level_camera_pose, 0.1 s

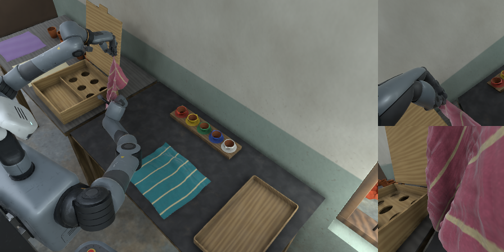R -392 1105 1181, -59 71 39, 55 0 84, 0, tips 7 48 120, 23 37 119, 6 58 129, -13 47 120. L -330 789 1181, 21 96 21, -68 30 -67, 0, tips 14 -40 124, 23 -47 124, 6 -48 125, -13 -47 121. Base. Camera 1945, 0 73 68, 100 0 0
R402776545441571539555500584000t500500500i500500500m500500500r500500500 L417697545521596521432530433000t500500500i500500500m500500500r500500500 B500500500

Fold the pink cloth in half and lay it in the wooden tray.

R396775544439570538553500585000t516531481i499489493m500476487r500495498 L417697545521595521432530433000t506476490i499511495m500507496
